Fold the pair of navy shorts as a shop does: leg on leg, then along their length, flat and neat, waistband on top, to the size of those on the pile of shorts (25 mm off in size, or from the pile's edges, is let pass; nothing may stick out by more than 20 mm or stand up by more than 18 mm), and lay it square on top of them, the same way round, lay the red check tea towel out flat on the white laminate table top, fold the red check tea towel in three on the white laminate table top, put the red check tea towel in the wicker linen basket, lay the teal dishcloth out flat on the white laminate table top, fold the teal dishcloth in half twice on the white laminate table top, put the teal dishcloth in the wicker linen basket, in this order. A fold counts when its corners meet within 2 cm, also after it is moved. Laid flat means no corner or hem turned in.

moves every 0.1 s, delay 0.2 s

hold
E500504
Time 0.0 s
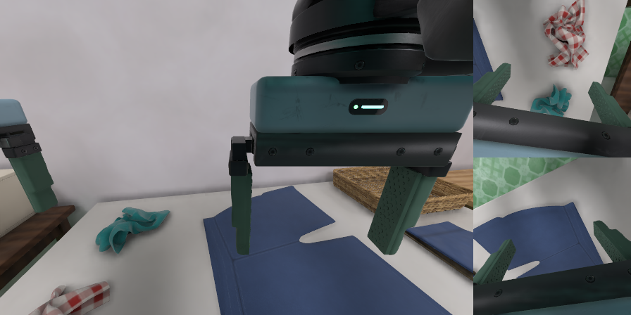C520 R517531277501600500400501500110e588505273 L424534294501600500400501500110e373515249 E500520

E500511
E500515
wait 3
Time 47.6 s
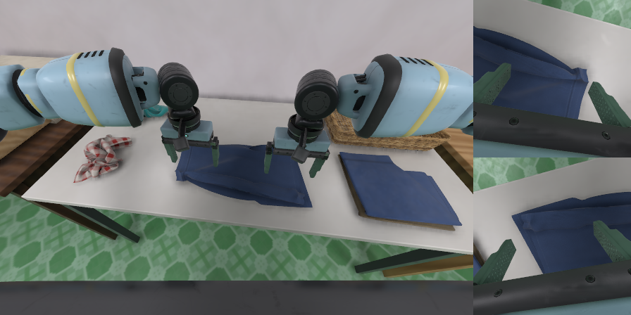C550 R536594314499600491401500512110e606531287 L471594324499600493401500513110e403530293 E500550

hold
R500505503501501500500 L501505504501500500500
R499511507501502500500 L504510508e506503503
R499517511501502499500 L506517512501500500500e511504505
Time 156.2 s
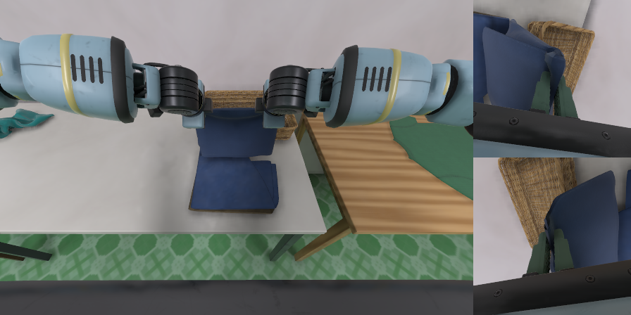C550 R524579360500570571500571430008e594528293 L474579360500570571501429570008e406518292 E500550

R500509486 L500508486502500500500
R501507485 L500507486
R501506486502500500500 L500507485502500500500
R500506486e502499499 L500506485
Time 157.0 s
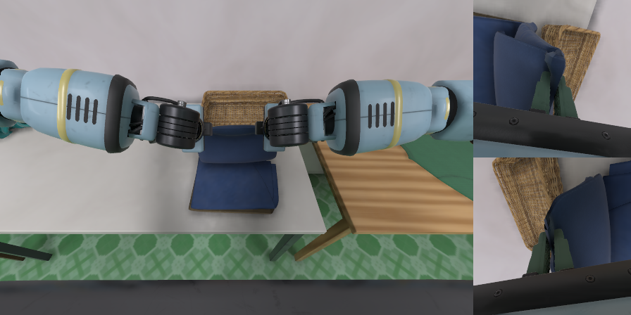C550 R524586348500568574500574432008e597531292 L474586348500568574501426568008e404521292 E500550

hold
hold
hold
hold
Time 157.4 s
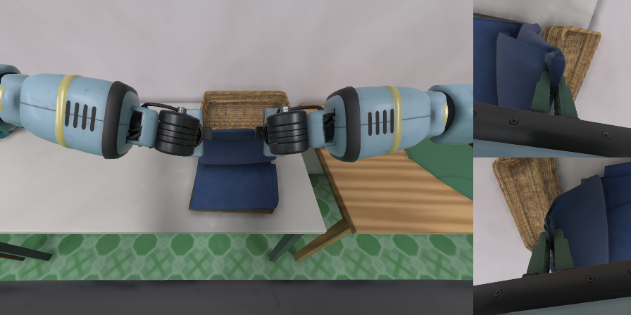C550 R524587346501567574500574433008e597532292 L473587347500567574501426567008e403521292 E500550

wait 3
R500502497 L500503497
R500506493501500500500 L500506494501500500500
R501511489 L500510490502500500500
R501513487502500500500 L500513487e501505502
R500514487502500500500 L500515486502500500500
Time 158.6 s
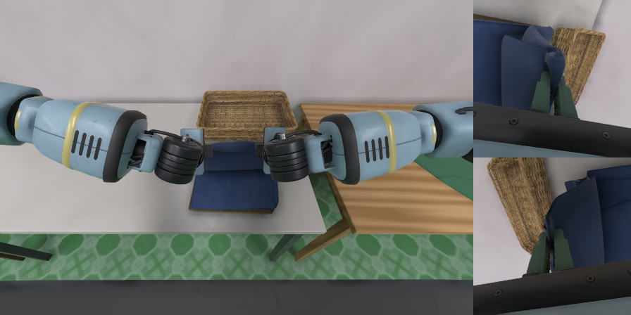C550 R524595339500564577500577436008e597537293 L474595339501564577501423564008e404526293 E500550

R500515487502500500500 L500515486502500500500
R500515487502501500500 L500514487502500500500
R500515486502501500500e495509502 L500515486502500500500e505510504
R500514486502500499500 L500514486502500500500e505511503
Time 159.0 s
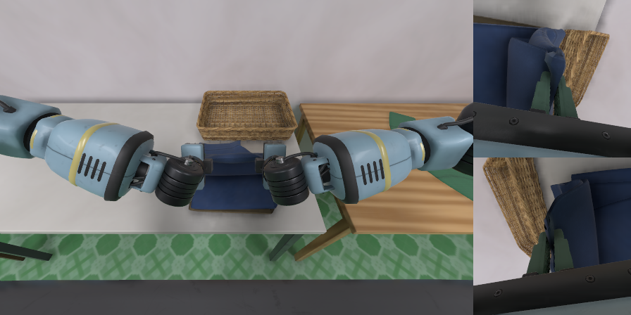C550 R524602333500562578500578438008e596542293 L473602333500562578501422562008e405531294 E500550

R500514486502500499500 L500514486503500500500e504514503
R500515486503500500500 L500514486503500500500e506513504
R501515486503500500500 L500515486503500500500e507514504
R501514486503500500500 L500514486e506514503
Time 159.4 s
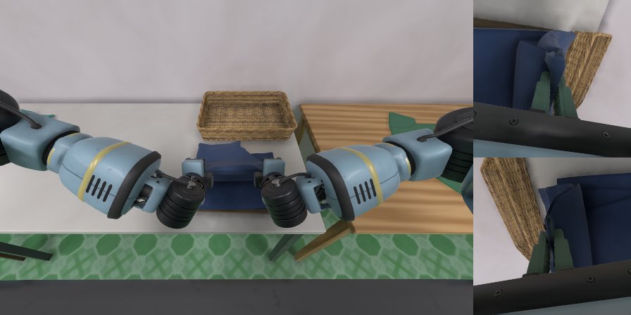C550 R524608327501560580500580440008e594546294 L473607328501560580501420560008e407537296 E500550

R500513487503500500500 L500513486502500500500e507514502
R500515486502500500500 L500515486503500500500e507518502
R500514487502500500500 L500514487503500500500e508517502
R500515486502500500500 L500515486503500500500e508517502
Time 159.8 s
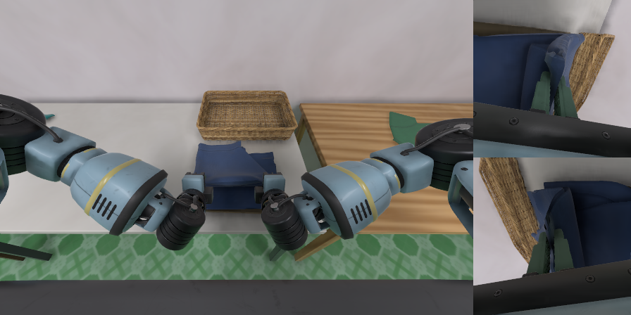C550 R524614320500556583500583444008e592552294 L473614321501557582501418557008e410542297 E500550

R500514487503500500500 L500514487e508516501
R500511489 L500511489502500500500
R500508492502500500500 L500508492
R500504496 L500504495501500500500
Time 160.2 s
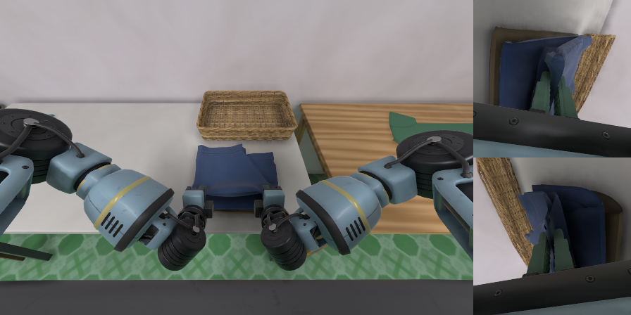C550 R524619315500554584499584446008e589559294 L473619316501554584501416554008e413550298 E500550

hold
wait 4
R499500501
hold
hold
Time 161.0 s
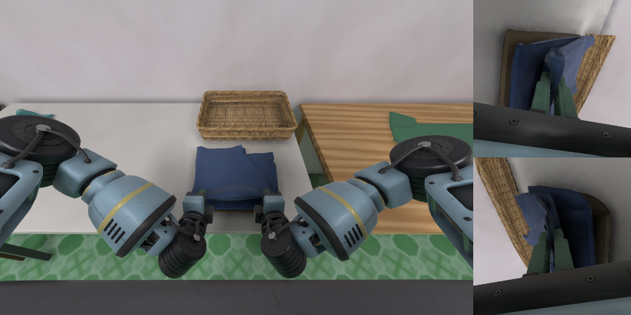C550 R524622313500553585499585447008e588561294 L473621313500553585500415553008e415552298 E500550

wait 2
R500498500502500500524 L500498500502500500524
R500497500503500500500 L500497500504500500500
R500498500 L500498500
hold
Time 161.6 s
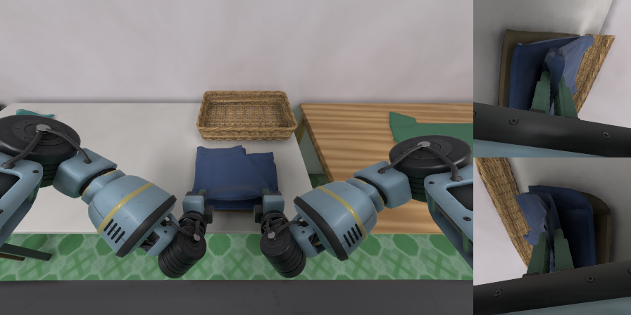C550 R523621313500552585499585448008e588561294 L473621313500553585500415553008e415553298 E500550

R500501497499500500500 L500501497499500500500
R500502493498500500500 L500502493497500500500
R500500488 L500500488
R500498485 L500498485500500500500
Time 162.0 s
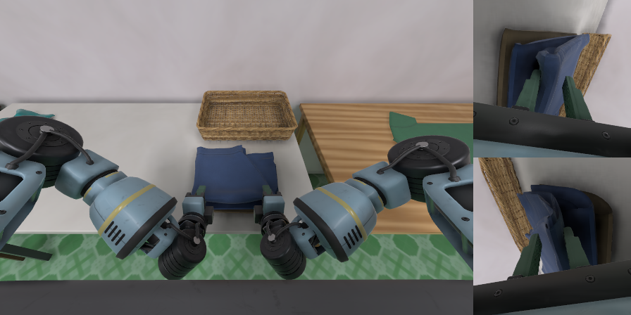C550 R523621313500551586499586449032e588562294 L473621313500551586500414551032e415553298 E500550

R500497484501500500500 L500498483e507505501
R500497483 L500497483501500500500
R500497483501500500500 L500497484502500500500
R500498484501500500500e491506501 L500498484
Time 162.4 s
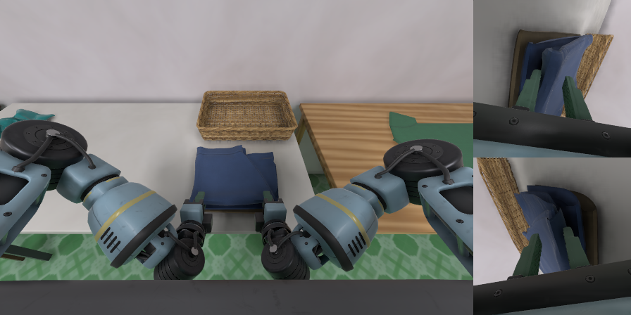C550 R523620307500552586500586448032e586564294 L473620307501552585500415552032e417555298 E500550

R500498487 L500498487
R500498491501500500500 L500498491
L500499496501500500500
R500500499
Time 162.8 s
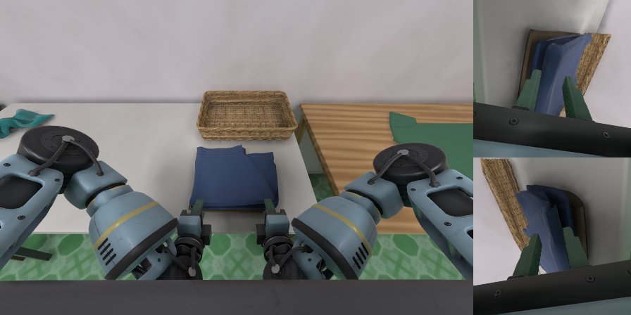C550 R523619300500551586500586449032e583566294 L473619300501550586500414550032e419559298 E500550

L500500500
hold
L500500500499500500500
R501499501497500500500 L499499500496500500500
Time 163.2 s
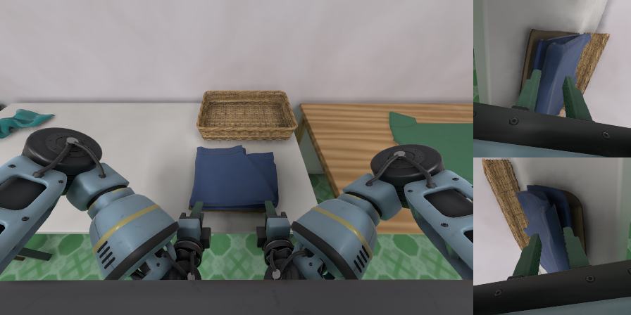C550 R523619299500550587499587450032e583567294 L473619299501550587500413550032e420559298 E500550

R501497501493500500500 L499497501493500500500
R502495501489500499500 L498495502489500500500e486482499
R503494502486500499500 L497493502486500500500
R504492503484500500500 L496491503484500500500
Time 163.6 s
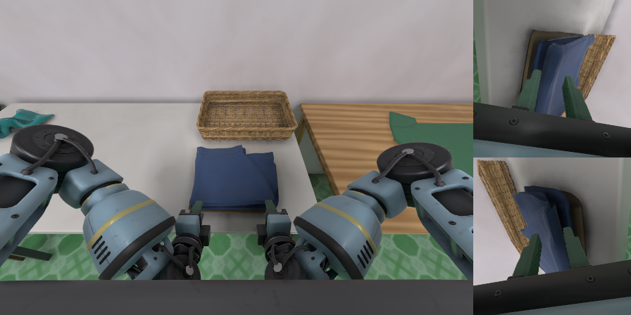C550 R524618299500556583500583444032e585566294 L473618299501556583500417556032e418557298 E500550

R504490503484500500500 L496491503484500500500
R504489505484500500500 L496490505484500500500
R504490508484500500500e519477496 L496490508484500500500
R505490513484501500500 L495489513485499500500
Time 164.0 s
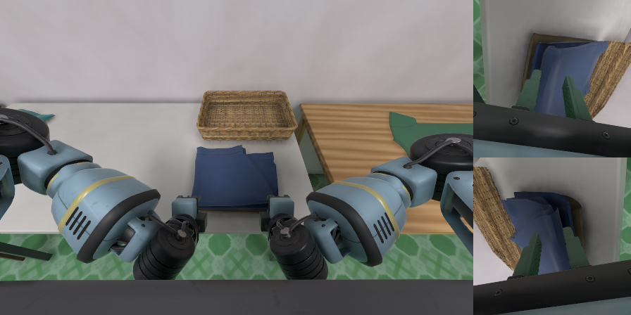C550 R525614300500573568500568427032e593559293 L471614301501574568501432574032e408547296 E500550

R506488517485501500500 L494489518485499500500
R508485524485500500500 L492486524485500500500
R509483529485500500500 L491483529485500500500
R509482531485500500500 L490481531485500500500e490480491
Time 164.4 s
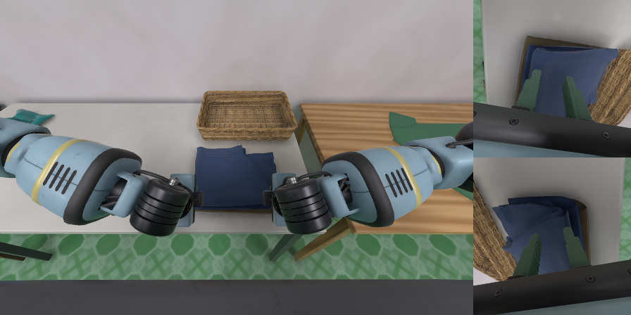C550 R528610307501587549499549413032e601550291 L469610307500587549500451587032e399538292 E500550

R509481531485500501500e506483497 L490481532485500500500e495482494
R509481531486500501500e501484499 L491481531486500500500
R509481530486500500500 L491481530486500500500
R507485524488500500500 L493485524488500500500
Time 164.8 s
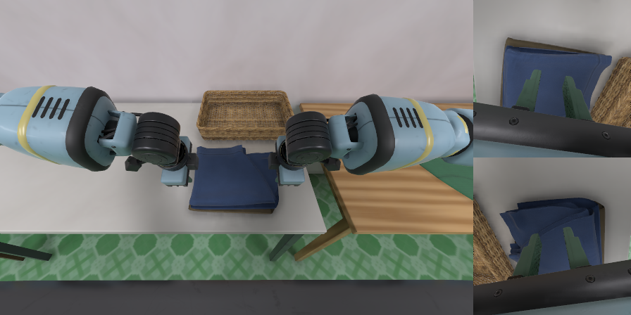C550 R532601320500596529499529404032e606541288 L465601321500596529500471596032e393529288 E500550

R505490517492500500500 L495490517492500500500
R503494509496500500500 L498495508496500500500
L499498502
hold
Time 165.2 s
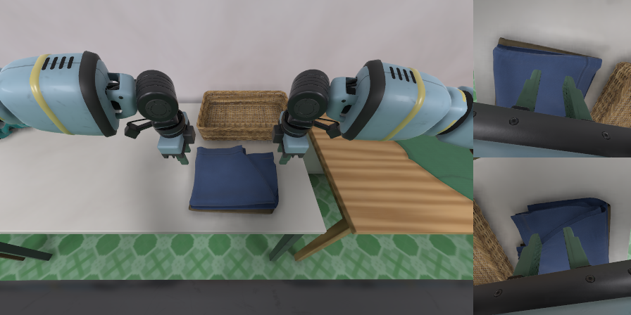C550 R535596330500599514499514401032e604538289 L462596330500599514500486599032e395527288 E500550

hold
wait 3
R500501500
hold
hold
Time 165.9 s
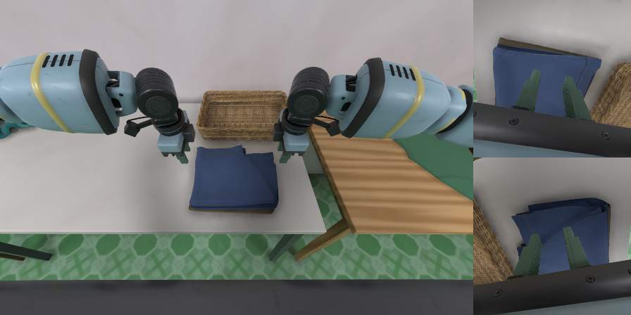C550 R535596330500599514499514401032e604538289 L462595330500599514500486599032e395527289 E500550

hold
R496502504500500500486 L501503504499500500486
R491505508499500500500 L501505509
R486509514498500500500 L501509514498500500500
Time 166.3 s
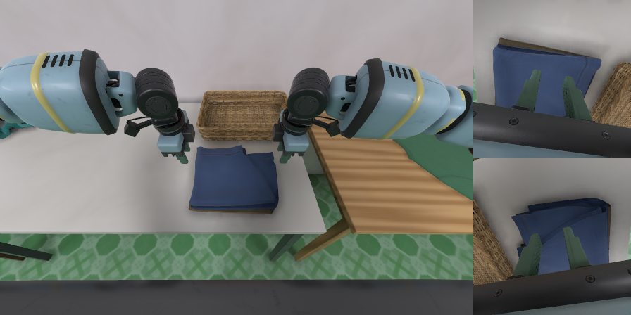C550 R535596330500599514499514401032e604538289 L462595331500599514500486599031e395527289 E500550

R482510518498500500500 L502510518498500500500
R481511519497500500500 L502511520498500500500
R481511519 L502511520498500500500
R480511520498500500500 L502511520497500500500
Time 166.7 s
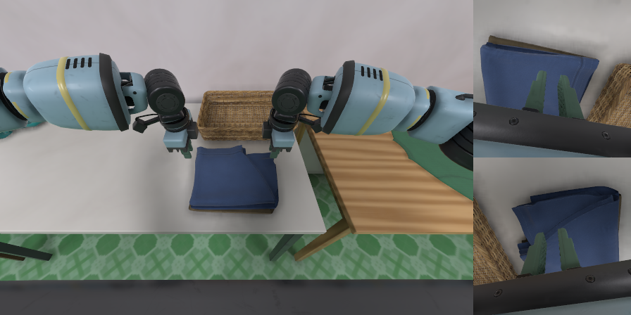C550 R528600337500599511499511401018e597540293 L463599337500599511500489599018e398529291 E500550

R480511520498500500500 L502511519497500500500
R481511520498500500500 L502511520498500500500e517506508
R481511519498500500500 L502511520498500500500
R481511519497500500500 L503510519498500500500
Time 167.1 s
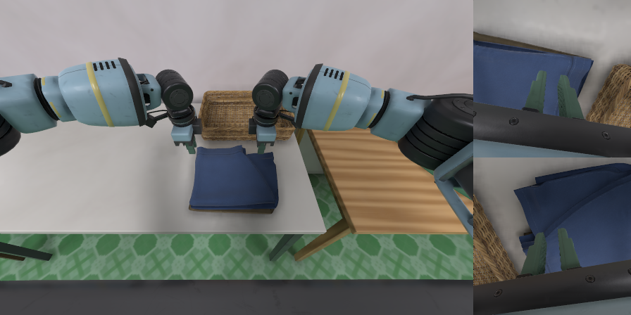C550 R520604345500600507499507400018e584543298 L464604346500600506500494600018e405534294 E500550

R480511519 L502511519498500500500
R480511519498500500500 L502511519497500500500
R481512519497500500500 L502512518497500500500
R483516516 L502516516
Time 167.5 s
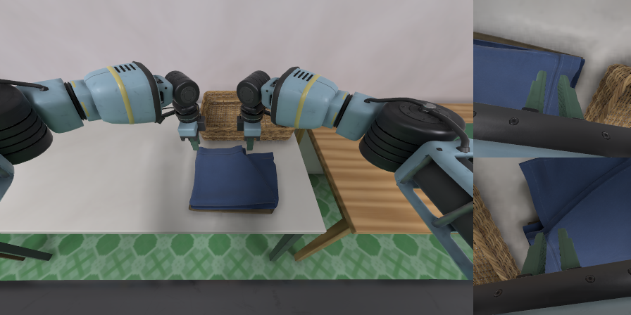C550 R511609354500600503499503400018e569547300 L465609354500600503500497600018e412538298 E500550

R486521513 L501521513
R491526508500500500500 L501526508500500500500
R495527504 L501528504
R497524501 L500523501e505510500
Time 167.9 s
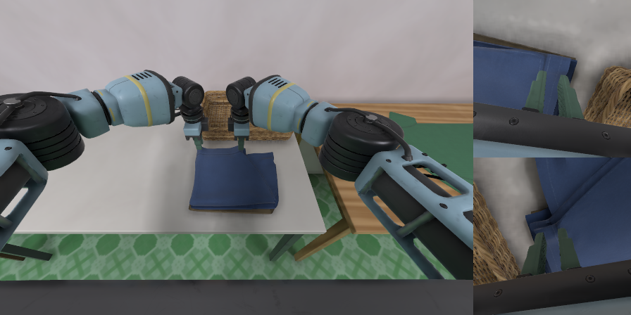C550 R505617360500600500499500400018e551551299 L466617360500600500500500600018e421544300 E500550

R498517500 L500516500
R499508500 L500508500
hold
R500502500
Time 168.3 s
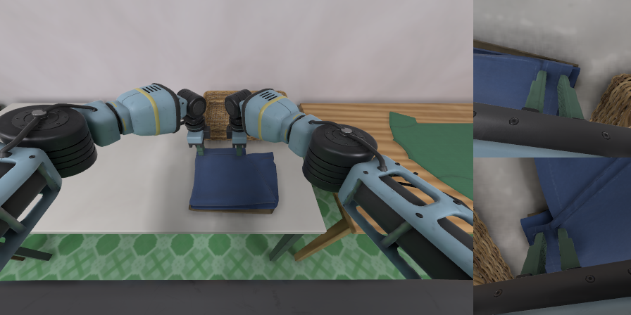C550 R503626361500600500499500400018e544557297 L466626361500600500500500600018e424549300 E500550

hold
R500502500
R500504500 L500502501
R500505500 L500504501
R500505500
hold
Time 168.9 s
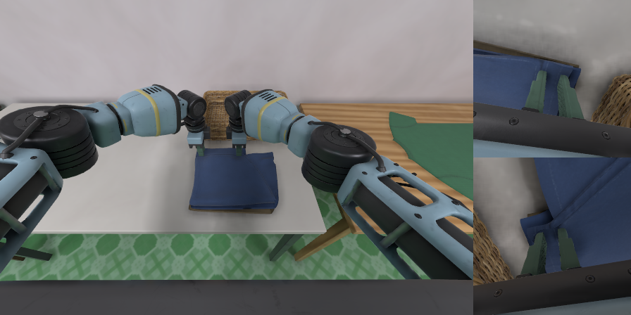C550 R503626361500600500499500400018e544557297 L466626361500600500500500600018e424550300 E500550

hold
hold
R500497500 L499495500
R500489500 L499487500
R501478500e513485504 L499477500
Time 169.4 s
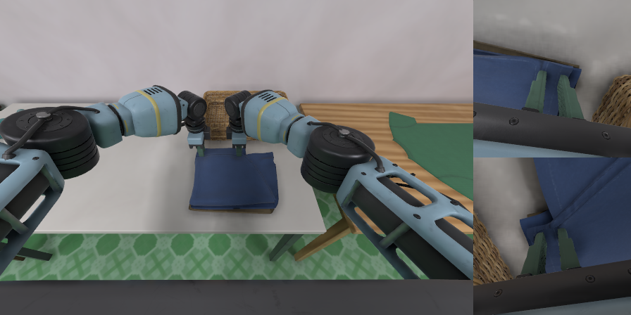C550 R503626361500600500499500400018e543557297 L466627361500600500500500600018e424550300 E500550

R503470498e519480506 L499470497
R510469493501500500500e533481507 L497470492501500500500
R517475488502500500500e545484506 L494475488502500500500
R521477486503500501500 L493477486502500500500
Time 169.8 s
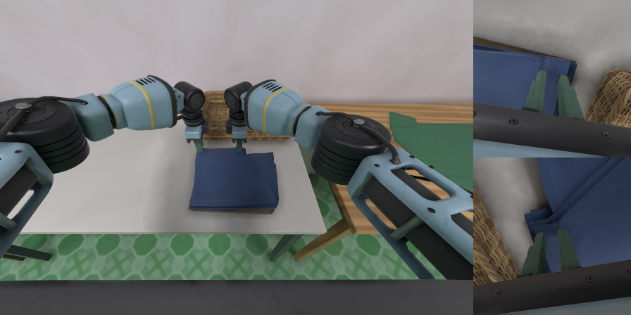C550 R504618360500600500499500400018e549551299 L465617360500600500500500600018e422545300 E500550

R522479484502500500500 L492479484502500500500
R522479484502500500500 L492480484502500500500
R522479484502500500500 L491480484502500500500e479484491
R523480484502500500500 L492480484502500500500e480483490
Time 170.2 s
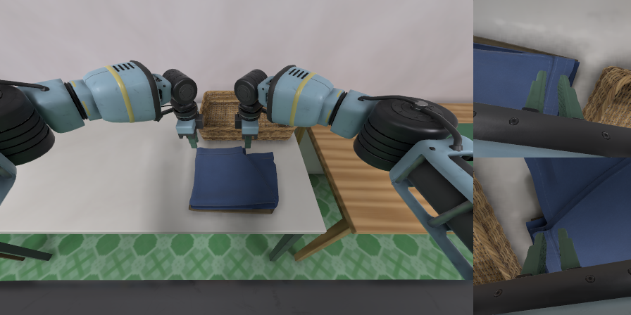C550 R512608354500600504499504400018e568545300 L462607355500600504500496600018e411537297 E500550

R521481485502500500500 L492481485502500500500e482484490
R517485488 L493484488502500500500e484490491
R512488492501500500500 L495489491e488494493
R507495495 L497495495
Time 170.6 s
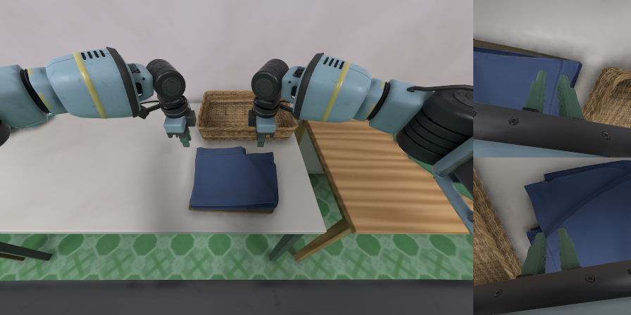C550 R520600348500600508499508400018e583540298 L459600349500600507501493600018e403531293 E500550

R502497499
hold
hold
R499502497500504500540 L502501497500497500540
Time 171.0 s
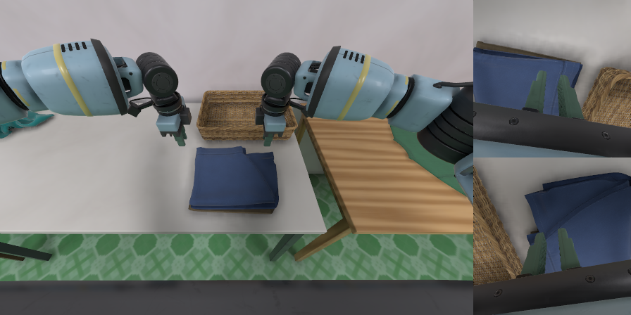C550 R525595345500600509499509400018e588538296 L457595345500600509500491600018e400528291 E500550

R499503494499508500540 L503502494500493500540
R499504491499512501540 L504504491500488499540
R497504489499515501527 L505505489499484499527
R497505487500516501500 L506505487499483499500
